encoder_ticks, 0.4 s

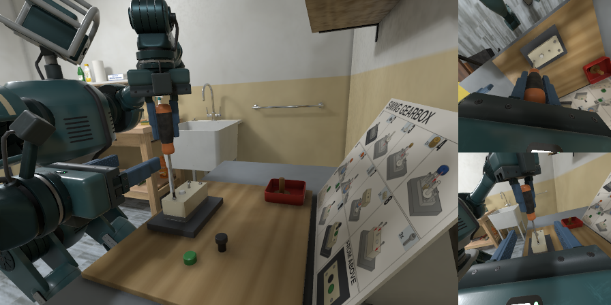R joints 68 87 -78 104 1 63 -100, 410 -263 1052, 17 99 0, 99 -17 0, 76. L joints 117 -15 -92 55 117 -99 16, 417 -144 1081, -2 2 -100, 83 56 0, 29. Torso joints 336. Base. Camera 641 -580 1159, -20 94 -26, 98 20 -6
2821,3033,1164,3229,2059,2766,910,76,3375,1873,1002,2679,3380,925,2229,29,336,0,0,2048

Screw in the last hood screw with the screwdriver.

2819,3031,1163,3227,2059,2767,908,76,3341,1873,1047,2687,3309,904,1644,1,337,0,0,2048
